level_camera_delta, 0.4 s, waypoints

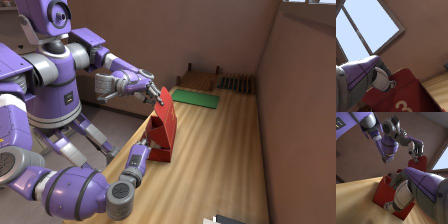R -108 486 386, 11 77 63, 12 -64 76, 50, tips 15 14 125, 24 79 125, 6 80 125, -10 40 66. L -39 310 483, 70 70 -12, -69 72 11, 0, tips 16 -43 122, 17 -55 127, 6 -45 63, -10 -43 56. Base. Camera 1372, -1 59 81, 100 2 0

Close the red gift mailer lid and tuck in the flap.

R500511499497500502485t500500500i500500500m500481495r500500500 L497539501493500451501t502494498i502518493r501501500 B500500500
